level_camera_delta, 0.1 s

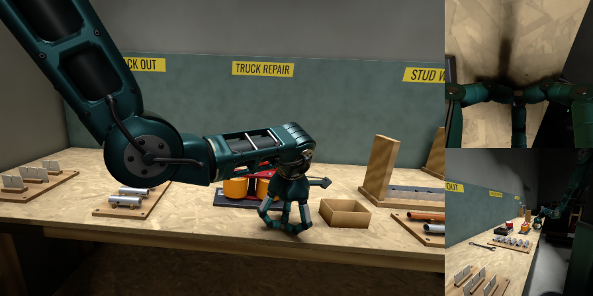R 164 332 455, 0 100 0, -39 0 -92, 14, tips 0 -16 135, 13 7 135, -13 8 136. Base. Camera 335, 1 28 96, 100 -4 0

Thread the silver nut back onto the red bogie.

R500470500500500500486t500513491i483490485m518489485 B500500500
